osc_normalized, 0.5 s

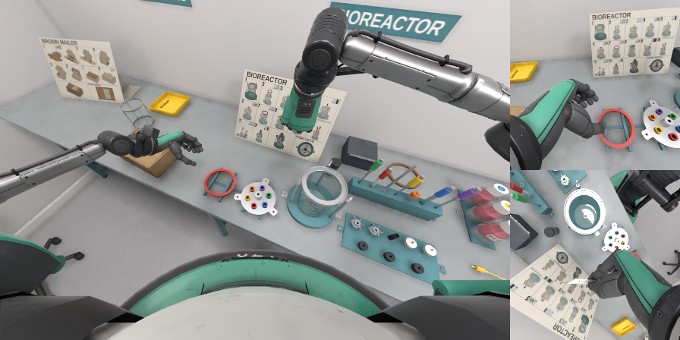R 467 -128 327, 80 -12 -58, -57 9 -81, 0, tips 15 39 124, 20 48 125, 5 49 124, -12 47 121, -28 49 109. L 453 202 168, -8 -53 -84, -99 14 0, 45, tips 15 -17 124, 21 -77 125, 4 -77 126, -12 -77 121, -27 -79 109. Base. Head 0 54. Camera 85 -1 625, 56 0 -83, 0 -100 0

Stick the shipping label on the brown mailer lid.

[0.000, 0.000, 0.000, 0.000, 0.000, 0.000, 1.00, 0.000, 0.000, 0.000, 0.000, 0.000, 0.000, 0.000, 0.000, 0.000, 0.000, 0.000, 0.000, 0.000, 0.000, 0.000, 0.000, 0.000, 0.000, 0.000, 0.000, 0.000, 0.05, 0.000, 0.000, 0.000, 0.000, 0.000, 0.000, 0.000, 0.000, 0.000, 0.000, 0.000, 0.000, 0.000, 0.000, 0.000, 0.006, 0.093, -0.013, 0.000, 0.000]
